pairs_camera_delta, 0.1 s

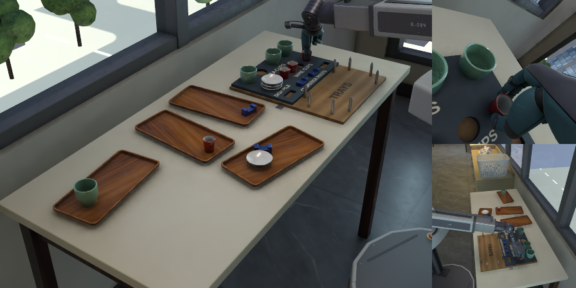R 330 -329 2080, 4 83 55, 12 -55 83, 29, tips 16 25 122, 24 69 123, 7 70 123, -8 29 64, -17 31 56. Base. Camera 1755, -2 -83 -56

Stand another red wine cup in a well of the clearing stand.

position x=+0 y=+0 z=+0 grip=+1 thumb thumb_x=+0 thumb_y=-1 thumb_z=+0 index index_x=+0 index_y=+1 index_z=+0 middle middle_x=+0 middle_y=+1 middle_z=+0 ring ring_x=-1 ring_y=+0 ring_z=+0 little little_x=+1 little_y=+0 little_z=+1 | base forward=+0 left=+0 turn_left=+0.0
